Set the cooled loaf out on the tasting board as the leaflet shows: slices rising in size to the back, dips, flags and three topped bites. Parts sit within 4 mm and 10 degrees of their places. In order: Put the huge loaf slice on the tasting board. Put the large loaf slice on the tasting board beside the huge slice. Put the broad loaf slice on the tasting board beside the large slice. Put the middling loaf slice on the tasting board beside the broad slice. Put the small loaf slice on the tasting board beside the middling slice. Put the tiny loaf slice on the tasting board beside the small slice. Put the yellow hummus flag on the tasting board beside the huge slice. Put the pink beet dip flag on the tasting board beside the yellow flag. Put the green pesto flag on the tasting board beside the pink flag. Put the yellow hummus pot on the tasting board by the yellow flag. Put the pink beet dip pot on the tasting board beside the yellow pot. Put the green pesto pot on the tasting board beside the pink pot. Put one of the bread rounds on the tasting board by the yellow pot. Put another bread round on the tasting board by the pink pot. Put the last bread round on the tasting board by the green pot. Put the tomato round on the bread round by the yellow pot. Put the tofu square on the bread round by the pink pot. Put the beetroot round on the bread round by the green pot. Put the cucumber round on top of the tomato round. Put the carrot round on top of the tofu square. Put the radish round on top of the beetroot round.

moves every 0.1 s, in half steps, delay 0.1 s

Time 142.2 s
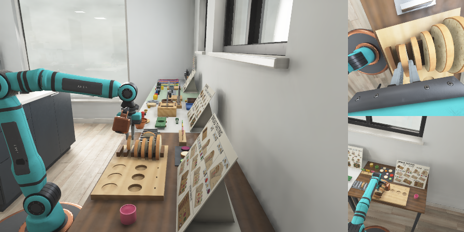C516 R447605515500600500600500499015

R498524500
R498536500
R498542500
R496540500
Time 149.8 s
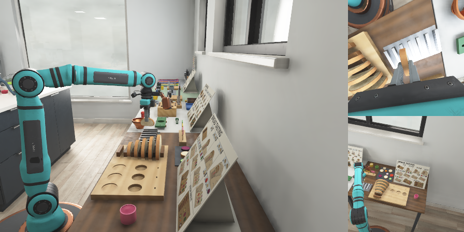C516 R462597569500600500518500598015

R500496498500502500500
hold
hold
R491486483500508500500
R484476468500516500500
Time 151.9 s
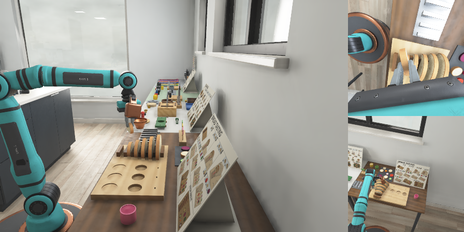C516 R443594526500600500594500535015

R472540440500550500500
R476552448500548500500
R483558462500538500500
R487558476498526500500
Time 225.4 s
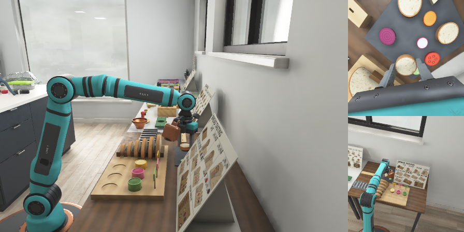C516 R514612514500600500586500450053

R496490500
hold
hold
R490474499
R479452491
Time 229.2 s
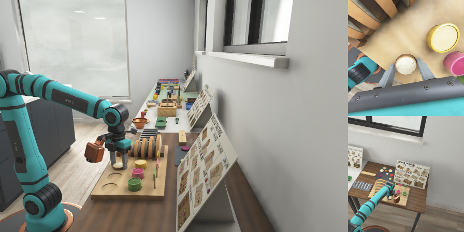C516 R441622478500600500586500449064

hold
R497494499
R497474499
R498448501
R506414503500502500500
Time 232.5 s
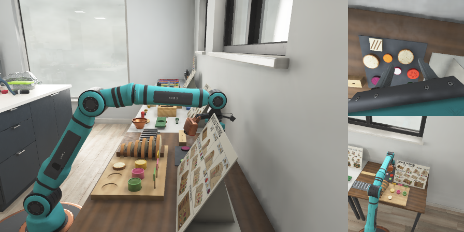C516 R548613508499600500534500406064

hold
hold
R497514501
R499532504
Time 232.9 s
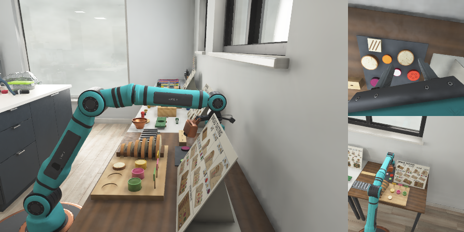C516 R548614508499600500534500406064

R499550504
R499556504
R497550501
R497538501
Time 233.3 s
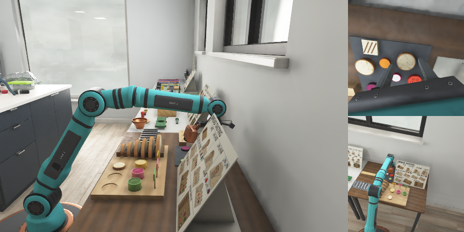C516 R548622509499600500534500406064

R497522501
hold
hold
hold
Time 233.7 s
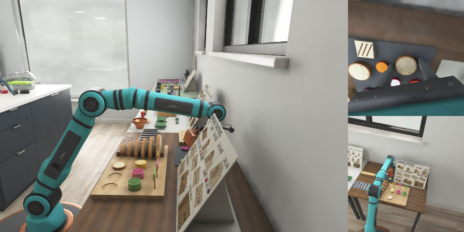C516 R548626509499600500534500406064

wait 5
R497496501501500498486
hold
hold
hold
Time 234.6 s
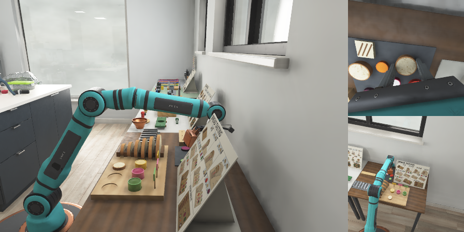C516 R548625509500600500534500406053

R497488501500500500496
R496474501
R494454500500498500500
R489436500
R485428499498496499500
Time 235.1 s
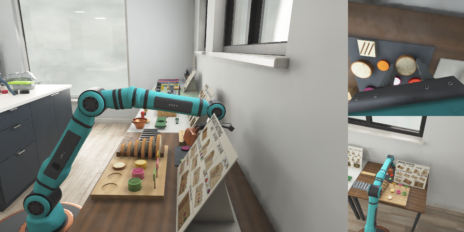C516 R547621509500600500534500406053

R479430499498496499500
R482446498
R485466499500498500500
hold
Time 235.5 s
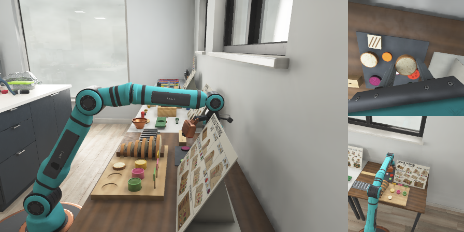C516 R545612508500600500536500407053

hold
hold
R489474500
R477452498500498500500
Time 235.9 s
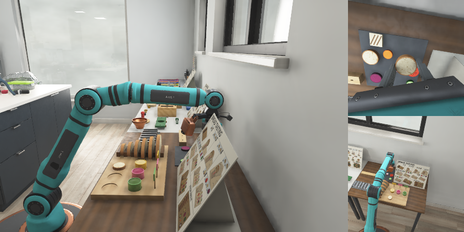C516 R544610508500600500536500407053

R445436492500494500500
R411434485500492500500
R382446479500488500500
R363460476500486500500
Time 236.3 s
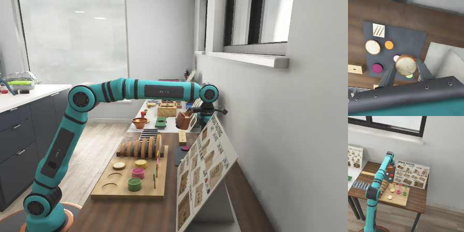C516 R533601506500600500540500408053

R355476472500486500500
R352488472500486500500
R352492466499486502500
R353496463499486502500
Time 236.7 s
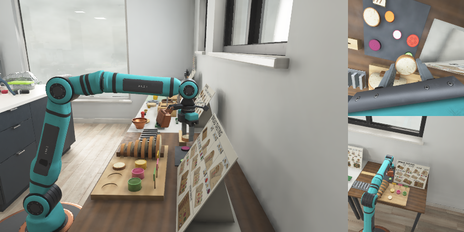C516 R511598501501600500547500412053

R355496457499486502500
R356498449499486502500
R360496442500486500500
R365498434500486500500
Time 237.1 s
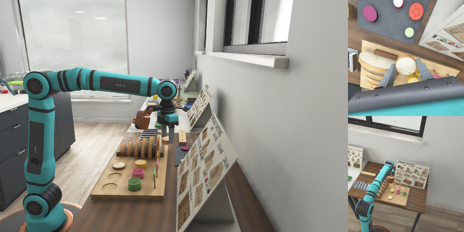C516 R488598494500600500554500416053

R369498426500486500500
R373498420499486502500
R377498414497486500500
R380502410497486500500
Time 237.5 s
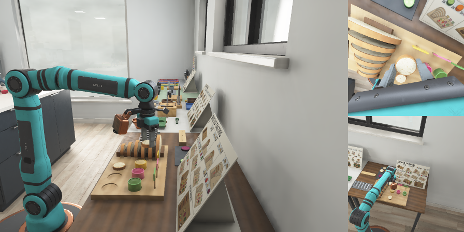C516 R468598481500600501560500420053

R382512408497486500500
R386526409499486502500
R395552416499486502500
R408574426499488502500
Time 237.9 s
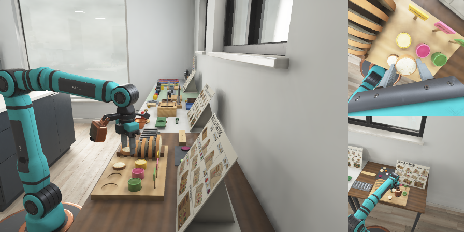C516 R450602467501600501567500425053

R433592446497490500500
R456596465
R477586481
R489566492499498501500
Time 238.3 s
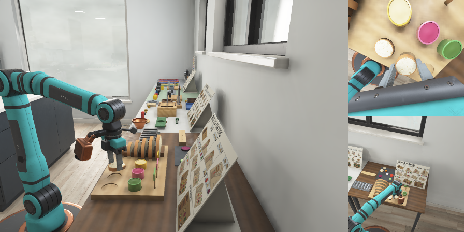C516 R441617460500600500570500428053

R494538497
R497518500
hold
hold
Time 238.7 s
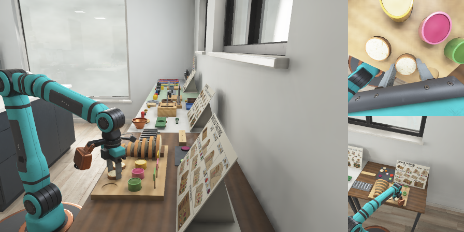C516 R441622459500600500570500429053

hold
R497498500500500500514
R497498500500500500513
hold
hold
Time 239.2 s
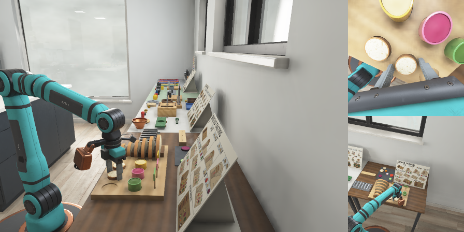C516 R441622459500600500570500429066

R499492501
R499474501
R499446501
R504412504500496500500
R511386511500490500500
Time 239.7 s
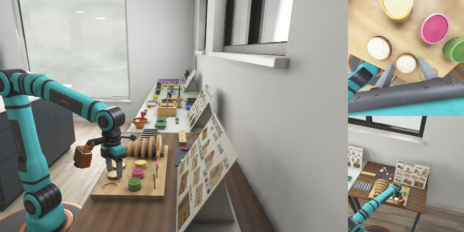C516 R441618459500600500570500429066

R528376525500482500500
R548378540500472500500
R567392558500466500500
R584408570500462500500
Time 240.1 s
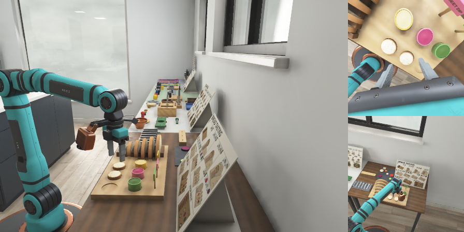C516 R446599463500600500577500436066

R596426580502460499500
R604442586502460499500
R607456589502460499500
R612468592502460499500
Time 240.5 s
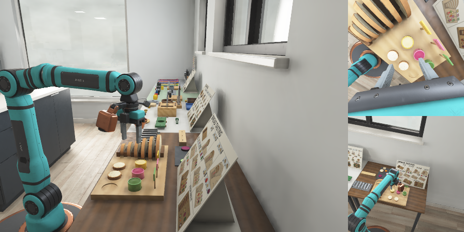C516 R461587475500600499589500454066

R613476592502460499500
R615482595502460499500
R614488596502460499500
R615494596502460499500
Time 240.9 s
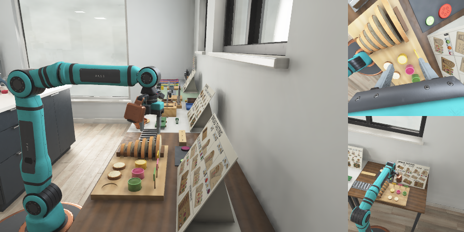C516 R480583490499600499597500475066

R614498595502460498500
R616502596502460498500
R614506596500460498500
R614512596500460500500
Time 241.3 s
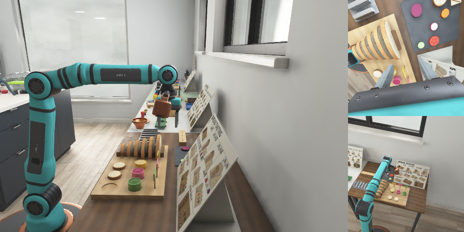C516 R498583504500600500600500497066

R612518594500460500500
R613524592502460498500
R611532593502460498500
R607542589502462498500
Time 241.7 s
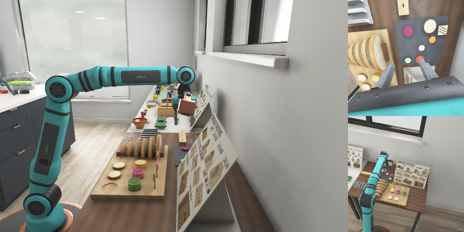C516 R517586519499600499598501519066

R602558584500462498500
R592574578501462498500
R577592566501466498500
R561602552501472498500
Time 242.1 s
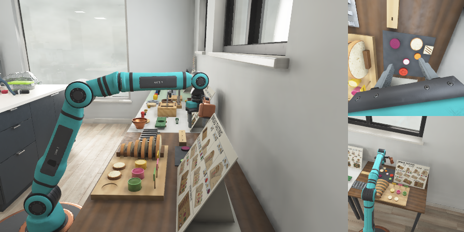C516 R533596532500600499592500540066

R538596533500482500500
R520580517
R508550507
hold
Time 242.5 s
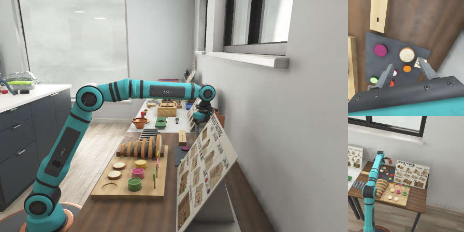C516 R540611538500600499587501549066

R499506502501500498500
hold
hold
hold
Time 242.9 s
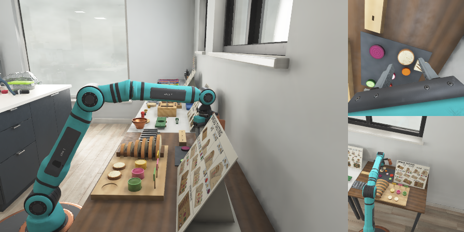C516 R540613538500600500587500549066

R496514502
R496532502
R495550504
R496556503
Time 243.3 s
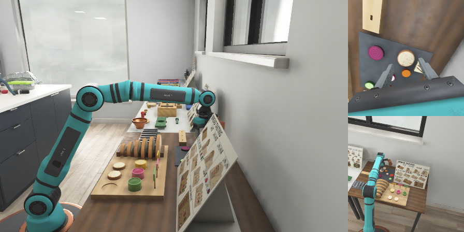C516 R540617538500600500587500549066

R496550503
R497540501
R497524501
hold
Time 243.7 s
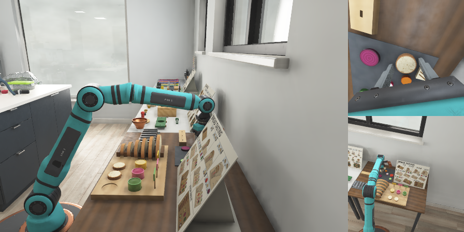C516 R540625538500600500587500549066

hold
hold
hold
R497496501500500500484
hold
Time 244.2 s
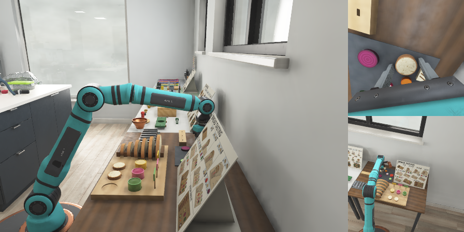C516 R540626538500600500587500549064

hold
hold
R497488501500500500496
R497472501
R496452500
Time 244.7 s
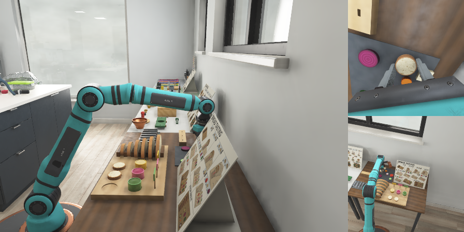C516 R540624538500600500587500549053

R493430496
R488422493
R484422491
R483440493
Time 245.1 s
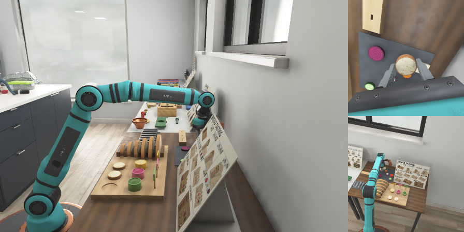C516 R538613537500600500587500549053

hold
R492484498
hold
hold
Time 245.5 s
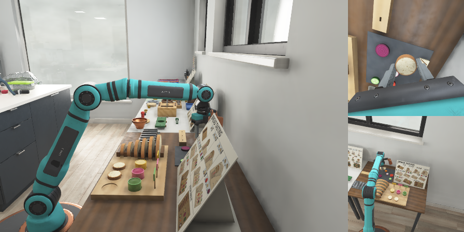C516 R537609537500600500587500549053

hold
R493474496
R483450490
R457430474
R428424457
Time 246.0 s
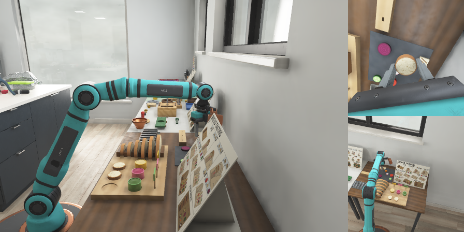C516 R535604535500600500587500549053

R401434440
R385450431
R378468424
R373480419
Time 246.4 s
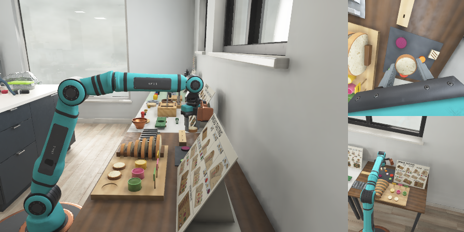C516 R519595525500600500587500549053

R371488418
R374494415
R376496414
R379498409
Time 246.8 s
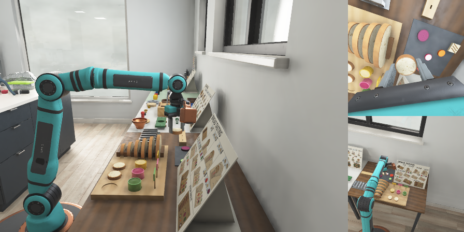C516 R499594511500600500587500549053

R381496405
R386496401
R391496397
R394498392
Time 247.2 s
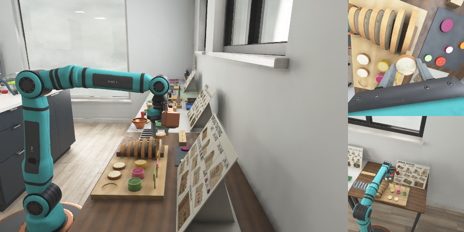C516 R481594496500600501587500549053

R398498387
R402498385
R407496381
R411498376
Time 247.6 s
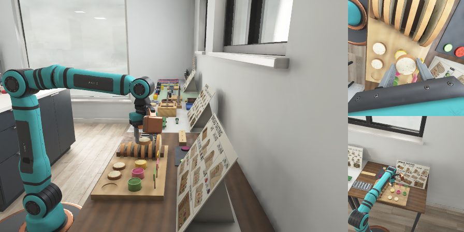C516 R465594477500600501587499549053

R414502376
R417512375
R420526377
R425542381
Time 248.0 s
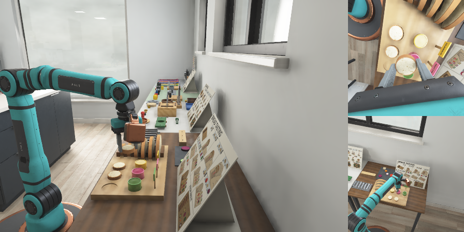C516 R452596458500600501587499549053

R431568394
R441590409
R456602436
R473604459
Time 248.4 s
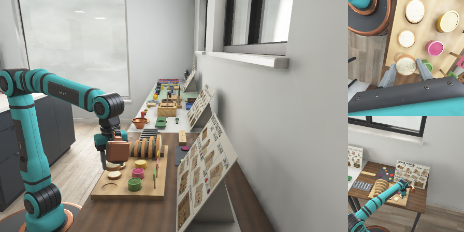C516 R442609442500600501587500549053

R486588480
R493566492
R497538498
hold
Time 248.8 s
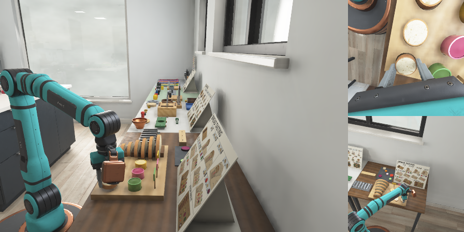C516 R441621440500600500587500549053

hold
hold
hold
R497498501500500500539
hold
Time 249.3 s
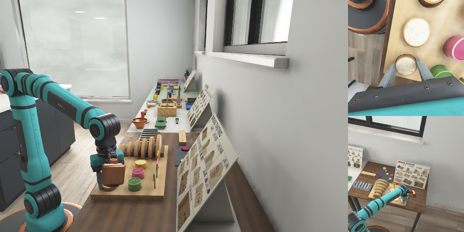C516 R441622440500600500587500549061

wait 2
R499498502
hold
R499486502
R497462501
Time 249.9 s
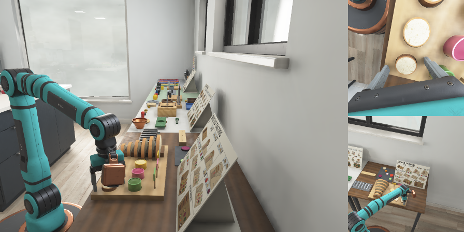C516 R441622440500600500587500549092

R502432508500494500500
R512406523500484500500
R526400543502472501500
R538408560503460502500
